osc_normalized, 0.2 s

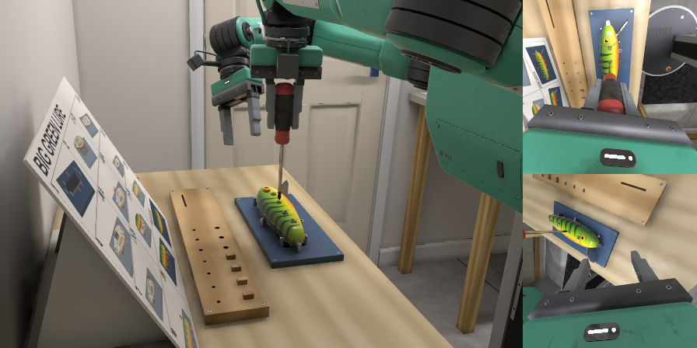R 514 -239 111, 0 50 -86, 50 -75 -44, 70. L 488 -59 183, 0 0 -100, -98 22 0, 29. Base. Camera 747 725 387, -26 -90 -34, -96 27 3

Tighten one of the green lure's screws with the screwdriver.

[0.000, 0.000, 0.000, 0.000, 0.000, 0.000, -0.28, -0.003, -0.002, 0.002, 0.002, -0.001, 0.714, 0.66, 0.000, 0.000, 0.000]
